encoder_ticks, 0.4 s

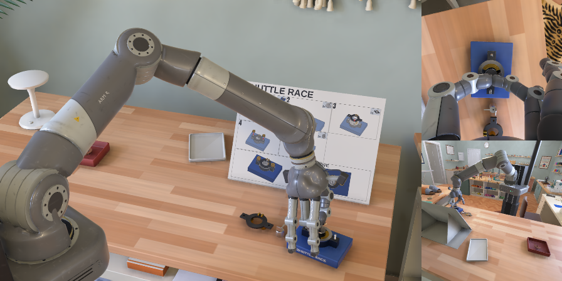R joints -18 65 -56 90 39 53 106, 648 -230 78, 5 -30 -95, -99 -15 0, 0, tips 0 -11 158, 30 95 176, 0 8 161, -30 98 175. Torso joints 907. Base. Camera -292 -786 1013, 60 59 -54, 69 -73 -3
1847,2789,1409,3073,2487,2650,3250,0,0,-11,158,30,95,176,0,8,161,-30,98,175,907,0,0,2048

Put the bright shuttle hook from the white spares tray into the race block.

1851,2794,1410,3066,2484,2659,3255,0,0,-2,152,30,95,176,0,-6,152,-30,98,175,907,0,0,2048
